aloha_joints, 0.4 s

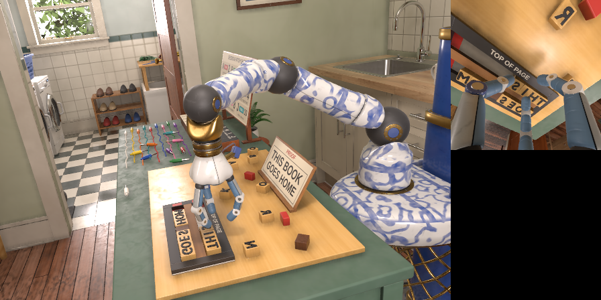R joints 18 58 74 72 -55 88 -51, 562 162 70, 0 -2 -100, -17 99 -2, 44, tips 0 -30 146, 26 15 147, -26 15 147. Torso joints 414. Base. Camera 645 862 480, -16 -92 -35, -97 21 -11
[0.312, 1.018, 1.297, 1.254, -0.960, 1.541, -0.895, 0.31, 0.000, -0.030, 0.146, 0.026, 0.015, 0.147, -0.026, 0.015, 0.147, 0.414, 0.000, 0.000, 0.000]

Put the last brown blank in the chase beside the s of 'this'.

[0.341, 0.956, 1.432, 1.568, -0.963, 1.493, -1.025, 0.32, 0.000, -0.031, 0.146, 0.027, 0.016, 0.147, -0.027, 0.015, 0.147, 0.414, 0.000, 0.000, 0.000]
